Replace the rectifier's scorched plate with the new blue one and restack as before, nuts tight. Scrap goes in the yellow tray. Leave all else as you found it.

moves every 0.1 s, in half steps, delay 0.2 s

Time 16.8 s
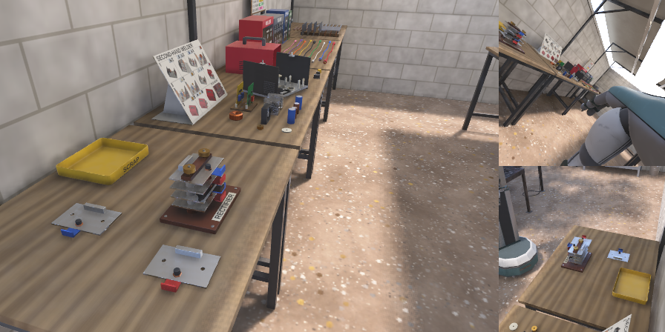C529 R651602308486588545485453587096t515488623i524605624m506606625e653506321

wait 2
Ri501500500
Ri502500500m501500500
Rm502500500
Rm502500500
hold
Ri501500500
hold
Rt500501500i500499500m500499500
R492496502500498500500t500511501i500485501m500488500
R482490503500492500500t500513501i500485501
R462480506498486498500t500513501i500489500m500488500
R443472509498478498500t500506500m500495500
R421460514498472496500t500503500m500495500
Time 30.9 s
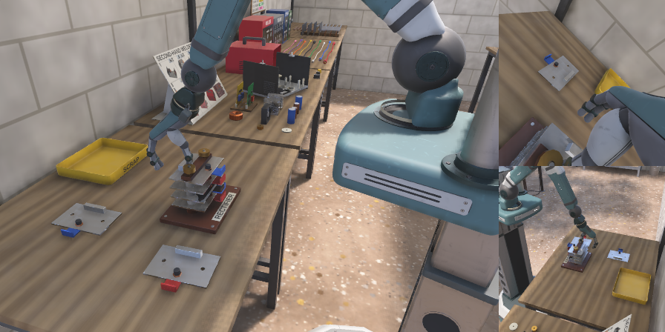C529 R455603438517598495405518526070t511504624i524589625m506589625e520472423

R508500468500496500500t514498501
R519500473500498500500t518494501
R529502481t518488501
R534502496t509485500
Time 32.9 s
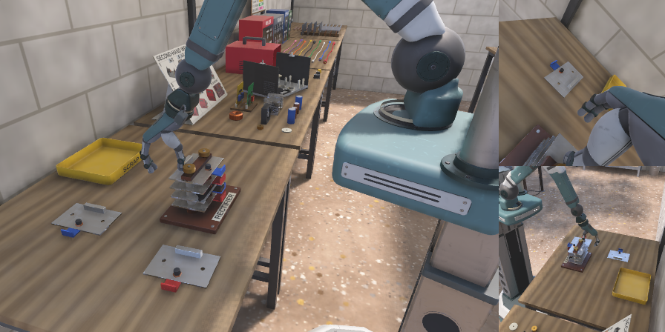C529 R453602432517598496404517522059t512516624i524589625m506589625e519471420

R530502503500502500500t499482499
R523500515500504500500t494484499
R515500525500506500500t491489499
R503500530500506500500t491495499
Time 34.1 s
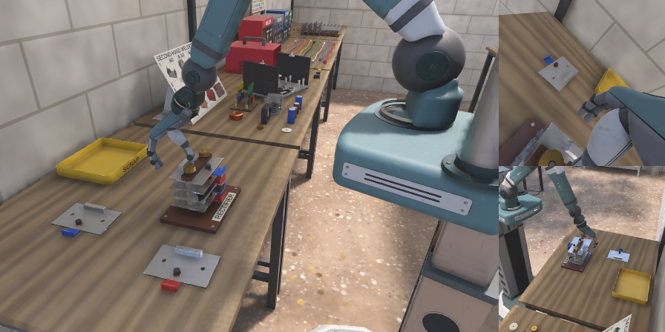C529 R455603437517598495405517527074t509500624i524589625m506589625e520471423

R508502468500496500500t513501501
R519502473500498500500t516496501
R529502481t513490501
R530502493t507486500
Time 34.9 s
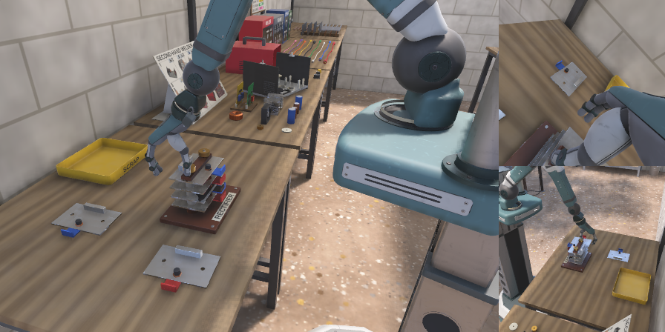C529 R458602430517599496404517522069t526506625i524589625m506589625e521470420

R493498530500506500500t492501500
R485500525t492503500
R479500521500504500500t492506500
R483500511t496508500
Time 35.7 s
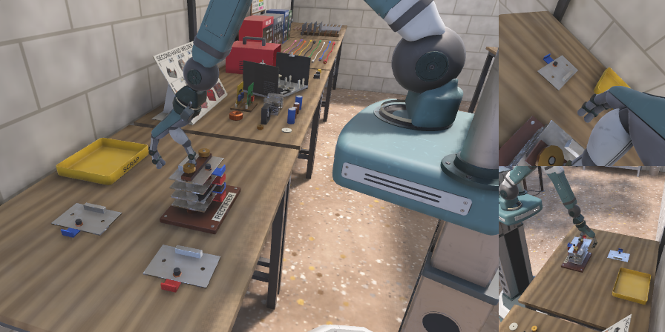C529 R456602438517598495406518528073t510502623i524589625m506589625e521471423

R490500498500498500500t505502500
R484502493t505501500
R485502485500496500500t505500501
R489500475500494500500t506499501
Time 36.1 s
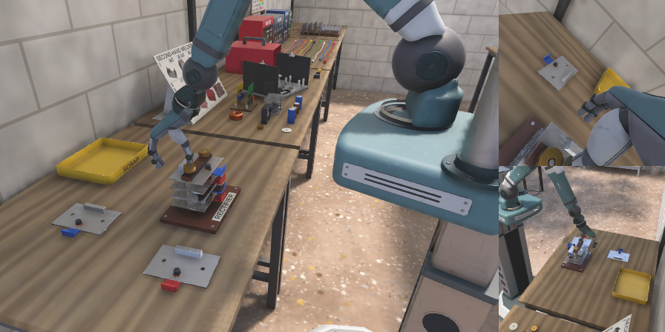C529 R456602438517598495405518527068t512507624i524589625m506589625e520471423

R499500470500494500500t509497501
R510502468500496500500t510494500
R521502475500496500500t510490500
R529502483t506487499
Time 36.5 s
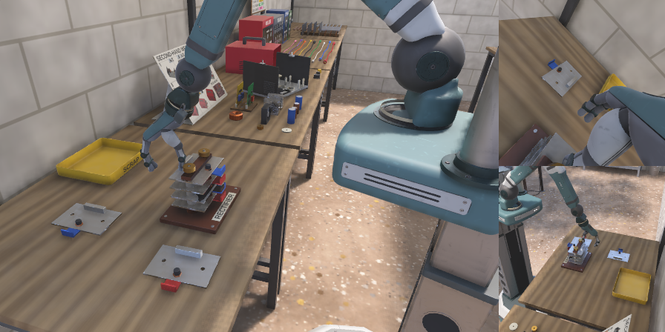C529 R453602434517598496404517523062t511513624i524589625m506589625e519471421

R530500493t500485499
R526500503500502500500t495486499
R519500515500504500500t493491499
R511500525500506500500t493496500
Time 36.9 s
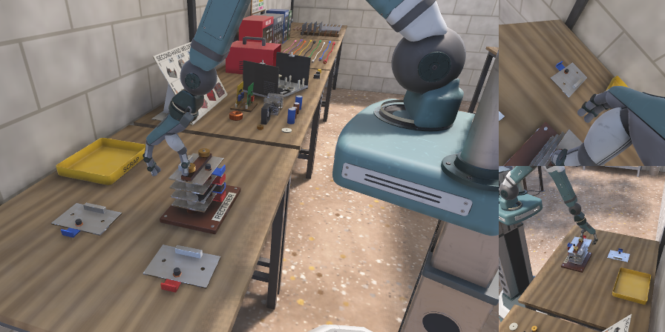C529 R457602430517598496404517521069t524506624i524589625m506589625e521470419

R503500530500508500500t494500500
R495500530500506500500t495503500
R485500525500504500500t496506500
R477500519t496507500
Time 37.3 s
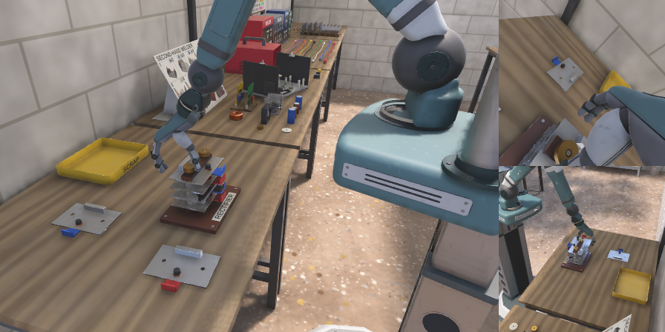C529 R459602434517598496405517525079t517495624i524589625m506589625e522469422

R476500507t499508501
R476500497500498500500t502507501
R481498485500496500500t504507501
R487500475500494500500t506506501
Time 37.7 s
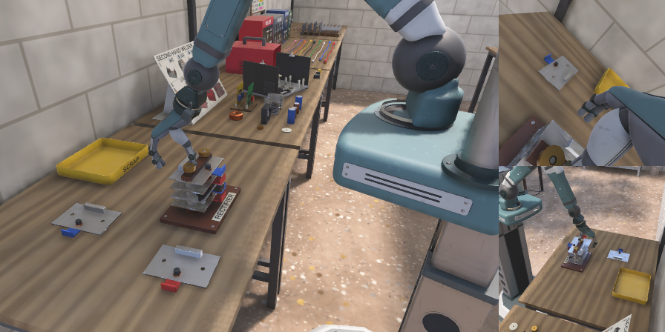C529 R456602438517598495405517527075t510500623i524589625m506589625e521471423

R497500470500494500500t509504501
R508502468500496500500t512500501
R519502473500498500500t513494501
R529502481t510490500
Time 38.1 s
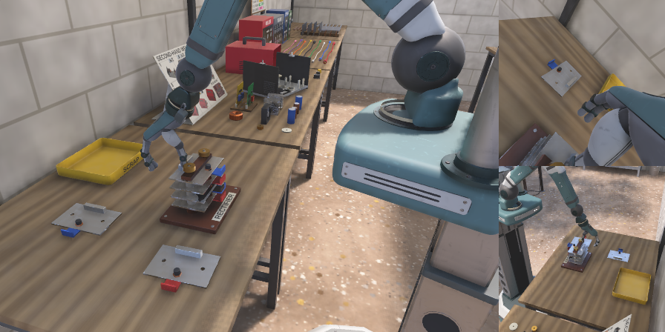C529 R453602434517599496404517523063t507512624i524589625m506589625e520471421

R530502493t504487500
R528502503t498486499
R521502515500504498500t495488499
R515500523500506500500t493491499
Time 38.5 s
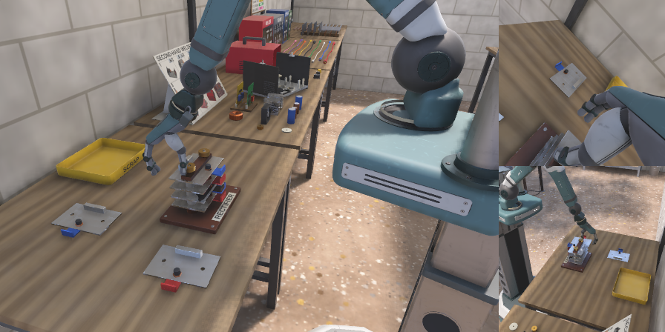C529 R456602430517599496404517522064t525511625i524589625m506589625e521470419

R503498528500506500500t492495499
R493498530500506500500t490500500
R483500525t490504500
R477498519500502500500t492507500
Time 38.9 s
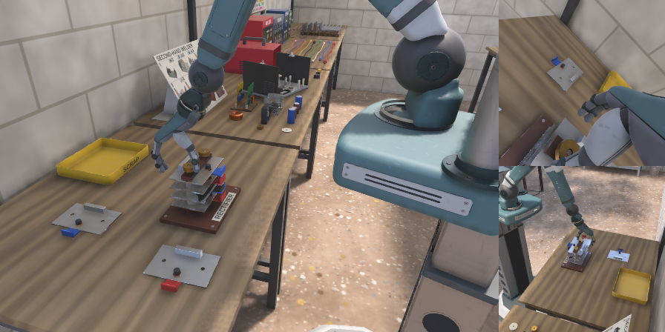C529 R460602434517598495405517525078t522497623i524589625m506589625e522469421

R476498507t497509500
R476500497500498500500t500508500
R486500495t503506500
Rt504504501
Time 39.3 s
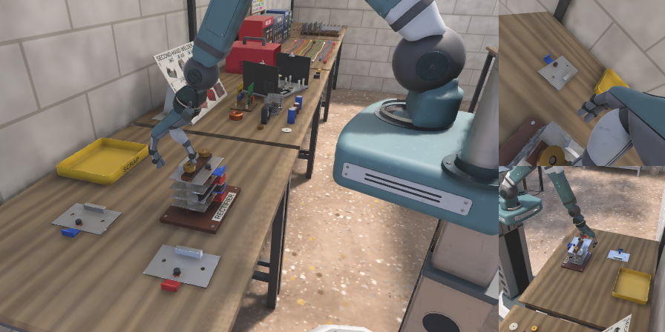C529 R456602438517598495405518527073t510501623i524589625m506589625e521471423

Rt506502501
Rt506501501
R500500498t507499501
R498502490500498500500t506497501
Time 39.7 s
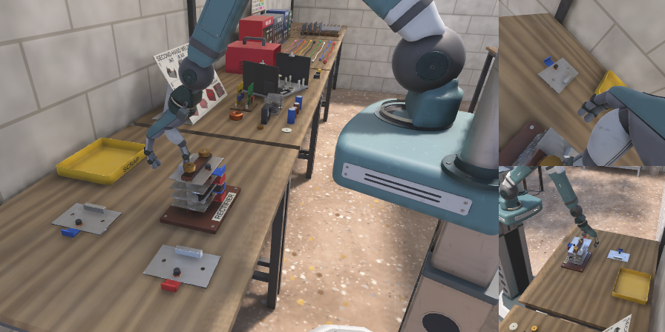C529 R454602437517598495405518526066t510508624i524589625m506589625e520471423

R495500478500496500500t507496500
R499502470500494500500t509495500
R510502468500494500500t512492500
R521502475t510489500
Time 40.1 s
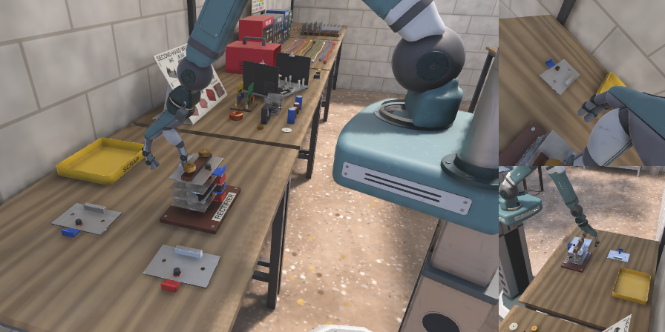C529 R453602435517598496405518524064t509511624i524589625m506589625e520471422

R529502483t506487500
R530502493t500487500
R526502503500502500500t496489499
R517500515500504500500t494495499
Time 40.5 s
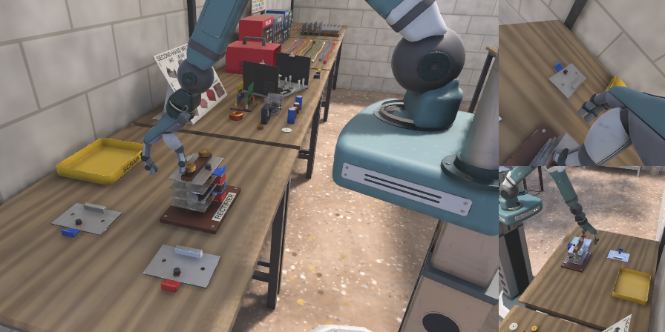C529 R455602430517598496404517522066t524508624i524589625m506589625e520470419

R511500525500506500500t494501500
R503498530500506500500t494504501
R495498530500506500500t494506501
R483498527500504500500t494508501
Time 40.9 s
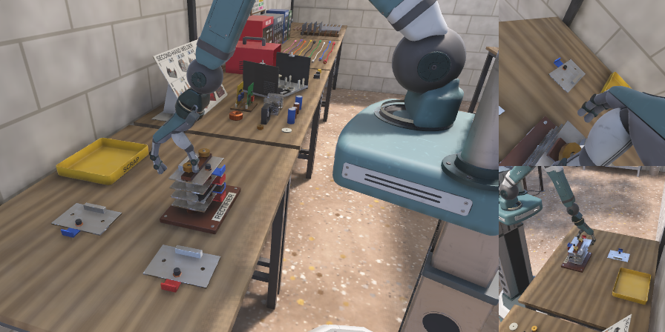C529 R459602432517598496405518524077t519498624i524589625m506589625e522469421

R477500521t496510501
R476502507t500509500
R478500495500498500500t502507500
R483500483500496500500t503504500
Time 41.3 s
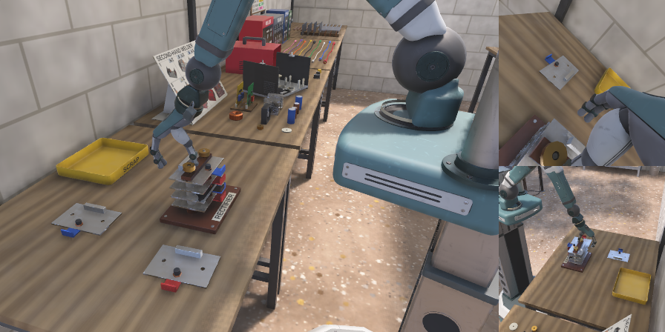C529 R457602438517598495405518527073t511502624i524589625m506589625e521470423

R487500477500494500500t504501500
R497500472500494500500t506498500
R508500468500494500500t506494500
R519500471t504492500
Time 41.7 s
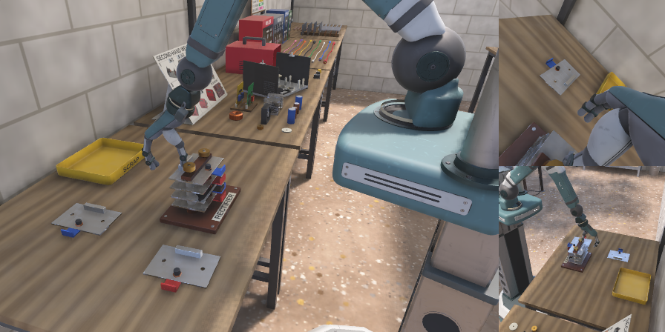C529 R453602435517598496405518524063t511512624i524589625m506589625e520471422

R527502479500498500500t502489500
R530502491t498487500
R528502503500502500500t495489500
R519500517500504500500t494493500
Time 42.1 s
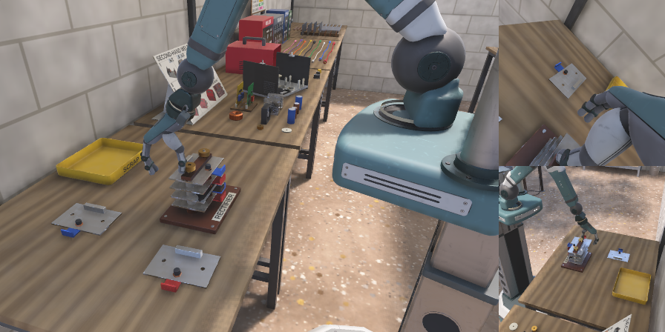C529 R455602430517598496404518522064t521510624i524589625m506589625e520470419

R517498525500506502500t494497500
R521496523502506506500t496500500
R529496513504504510500t497503500
R530494501503502514500t500505500
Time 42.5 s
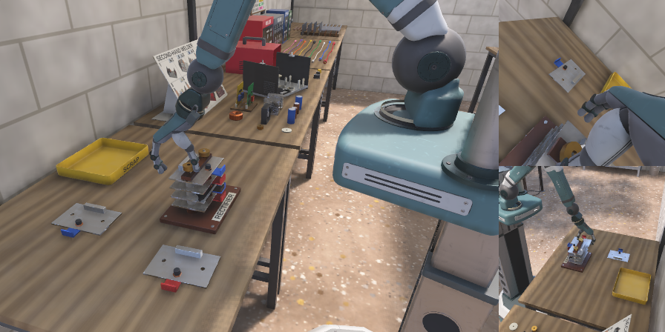C529 R460602432517599496404517524077t516498624i524589625m506589625e522469421

R524494491505500516500t501505500
R519494485505498516500
R517494485503496514500t501502500
R510496490502498508500
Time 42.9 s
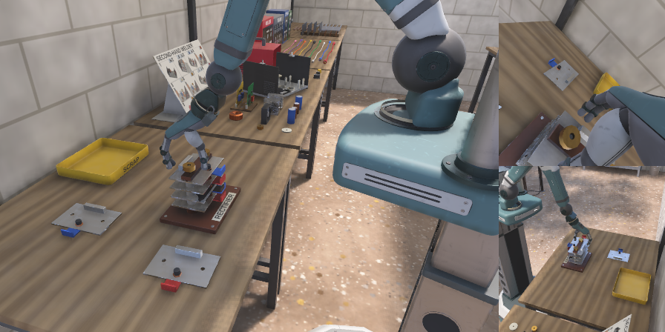C529 R465601433507600498404507526072t514502624i524589625m506589625e525466421

hold
hold
R500500500500500500500t501506500i500494500m500495500
hold
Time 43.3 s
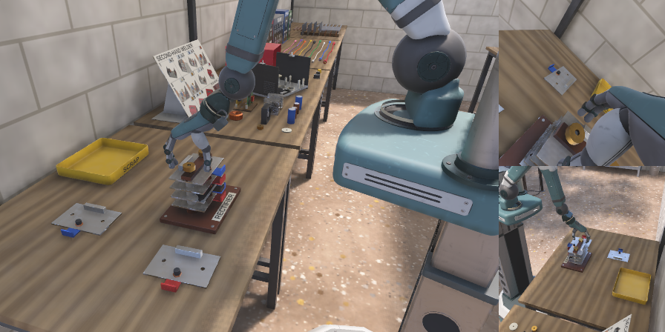C529 R467600431500600500403500525070t515504624i524589625m506589625e526465420

Rt500506500i500495500m500495500
Rt500505500i500495500m500495500
Rt500505500i500495500m500495500
Rt500504500i500495500m500495500
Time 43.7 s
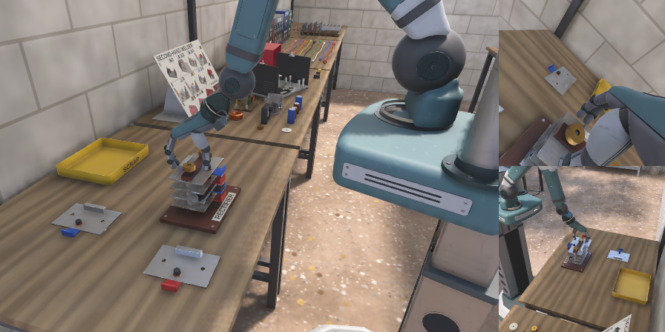C529 R467600431500600500403500525060t515510624i524584625m506585625e526465420

Rt500504500i500495500m500495500
Rt500504500i500495500m500495500
Rt500504500i500495500m500495500
Rt500504500i500495500m500495500
